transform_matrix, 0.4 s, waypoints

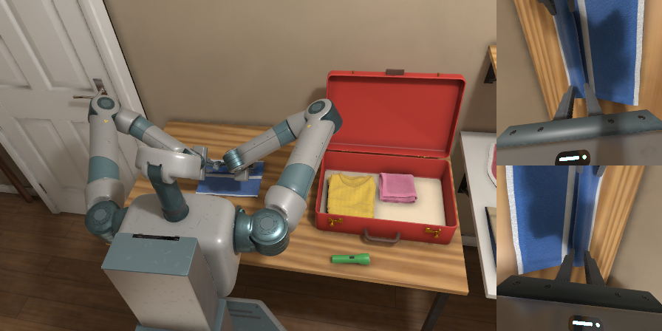R 573 -80 813, 62 -3 -78, 78 -1 62, 24. L 570 92 812, 62 -1 -78, -78 3 -62, 24. Base. Camera -578 -393 2050, 67 19 -72, 15 -98 -11
right matrix: 0.027 0.783 0.621 0.573 1.000 -0.014 -0.027 -0.080 -0.013 0.622 -0.783 0.813; gripper: 0.024
left matrix: -0.030 -0.782 0.622 0.570 -0.999 0.031 -0.009 0.092 -0.013 -0.622 -0.783 0.812; gripper: 0.024
base: 0.000 0.000 0.000

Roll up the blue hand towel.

right matrix: 0.024 0.950 0.313 0.584 1.000 -0.020 -0.018 -0.078 -0.011 0.313 -0.950 0.828; gripper: 0.031
left matrix: -0.032 -0.951 0.309 0.581 -0.999 0.032 -0.006 0.092 -0.004 -0.309 -0.951 0.829; gripper: 0.029
